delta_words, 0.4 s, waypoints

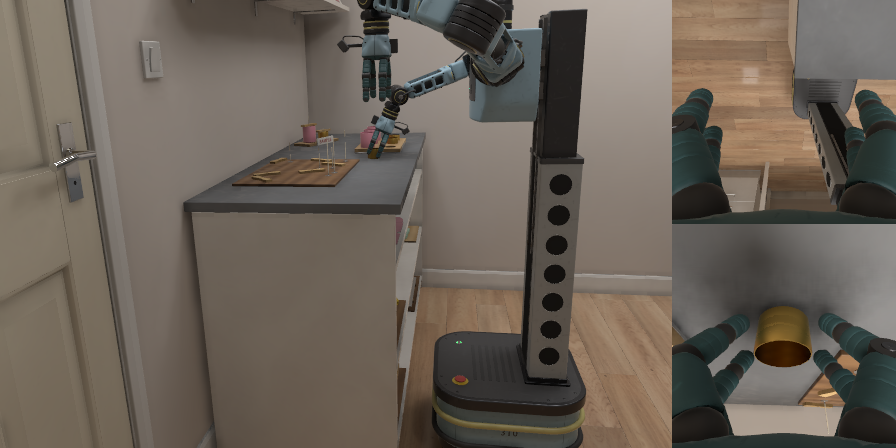R 131 324 2134, -40 92 6, -11 2 -99, 55, tips 18 -36 131, 19 36 131, -19 35 131, -19 -36 131. L 95 76 1389, 0 100 0, 19 0 98, 112, tips 19 66 131, 19 -66 131, -19 -66 131, -19 66 131. Base. Camera 1171, -1 27 96, 100 4 0

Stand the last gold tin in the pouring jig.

R left 1 up 2 tipnear 2 tipright 9 open 1t501499500i500500500m500500500r500501499 L right 0 B501500500
